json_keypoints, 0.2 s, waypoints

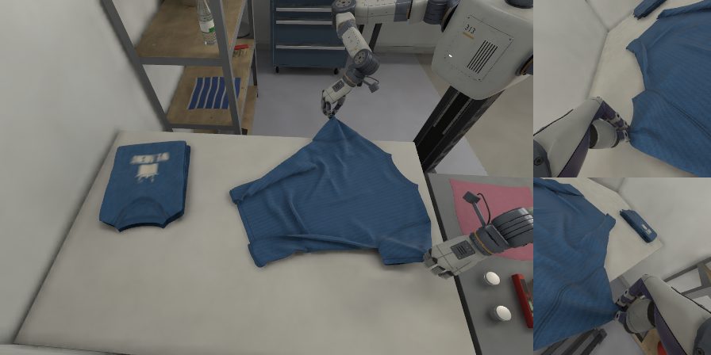R 533 -173 877, 0 0 -100, 98 -18 0, 1, tips 16 36 124, 22 53 126, 6 53 126, -12 47 122, -27 49 110. L 636 436 878, 0 0 -100, -98 19 0, 0, tips 15 -40 126, 22 -52 126, 6 -51 127, -13 -47 121, -27 -49 109. Base. Camera 1121 407 1641, -24 -48 -84, -88 48 -2
{"right": {"points": [532.8, -173.7, 996.8, 522.5, -171.5, 876.8, 543.4, -175.4, 876.8], "thumb": [15.5, 36.4, 124.5], "index": [21.9, 52.8, 126.3], "middle": [6.1, 52.7, 126.2], "ring": [-12.4, 46.8, 121.6], "little": [-27.3, 49.3, 109.5]}, "left": {"points": [636.2, 435.4, 997.8, 626.2, 437.4, 877.8, 645.8, 433.7, 877.8], "thumb": [14.9, -39.6, 126.1], "index": [22.0, -52.1, 126.2], "middle": [5.8, -51.3, 127.3], "ring": [-12.5, -47.0, 121.2], "little": [-27.4, -48.9, 109.3]}, "base": [0.0, 0.0, 0.000]}

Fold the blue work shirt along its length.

{"right": {"points": [527.7, -176.4, 995.1, 517.9, -174.4, 875.1, 537.6, -178.0, 875.1], "thumb": [20.9, 76.2, 101.8], "index": [18.4, 28.1, 113.9], "middle": [4.5, 40.2, 119.0], "ring": [-12.4, 47.3, 121.5], "little": [-27.2, 49.3, 109.5]}, "left": {"points": [635.1, 440.8, 995.1, 625.1, 442.8, 875.2, 644.8, 439.1, 875.1], "thumb": [20.7, -86.5, 100.5], "index": [17.7, -25.4, 112.2], "middle": [4.8, -35.6, 118.8], "ring": [-12.5, -47.8, 121.1], "little": [-27.9, -49.3, 109.0]}, "base": [0.0, -0.1, 0.000]}
